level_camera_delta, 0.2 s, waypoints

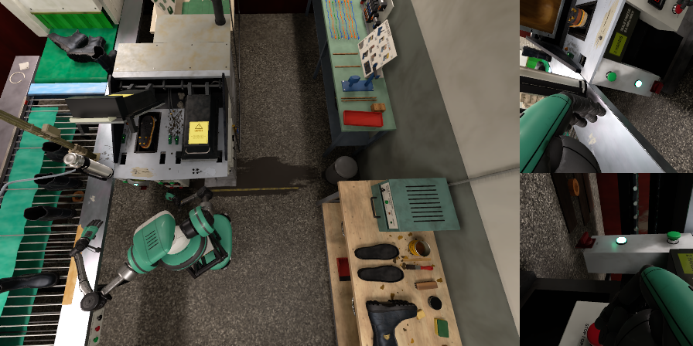R -795 1888 344, -16 68 71, -99 -13 -9, 0, tips 21 44 80, 17 47 124, 6 44 74, -10 40 66, -22 39 59. L -1140 1525 4, -41 90 13, -27 1 -96, 96, tips 16 13 123, 21 -106 124, 4 -107 125, -13 -107 121, -28 -103 103. Base. Camera 2448, 1 96 27, 100 -1 0

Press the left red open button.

R511492521492515495500t501500500i500500500m500500500r500500500l500500501 L500500500t500501500i500500500m500499500l500498500 B500500500
